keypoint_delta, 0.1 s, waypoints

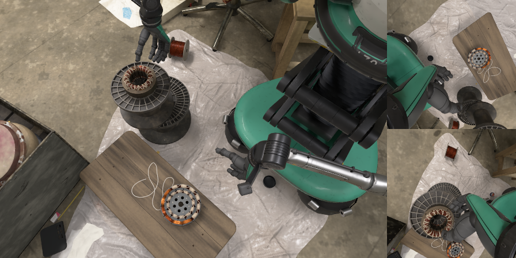R -173 741 624, -40 75 -53, 44 66 61, 63, tips 15 8 124, 21 85 125, 4 86 126, -13 86 122, -28 88 109. L 81 761 262, -65 58 49, -46 -82 35, 72, tips 15 -3 124, 21 -90 126, 3 -90 126, -13 -91 122, -28 -92 108. Camera 1181, -1 90 43, 100 2 0

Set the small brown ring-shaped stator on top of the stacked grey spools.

R489498499524508492507497492t500506501i500495500m500495500r500495500l500494500 L500500500500499500500499500t500501500i500500500m500500500r500500500l500500500
